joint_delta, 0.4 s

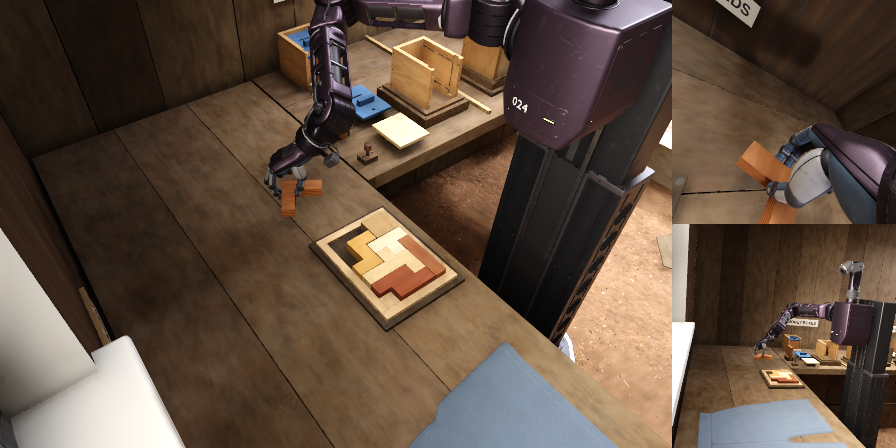R joints 85 63 -113 119 35 -74 105, 465 -280 86, 0 0 -100, 84 -54 0, 22, tips 12 22 104, 20 57 106, 5 57 105, -9 35 48, -18 35 43. Torso joints 703. Base. Camera 826 423 795, -39 -58 -72, -82 57 -1

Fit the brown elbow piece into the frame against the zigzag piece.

R483403479577432534444485t501515495i499492497m500493498r500500500l500500500 T498
